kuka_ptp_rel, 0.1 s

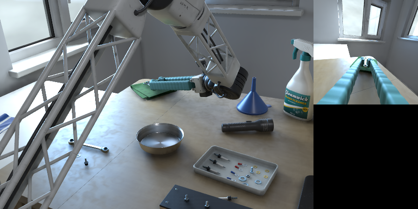R joints -32 42 97 87 70 44, 666 834 49, -35 89 -29, 93 36 -1, 19. Torso joints 154. Camera 335 -423 569, 22 88 -43, 96 -27 -6

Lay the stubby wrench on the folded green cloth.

GRIP(0.0)
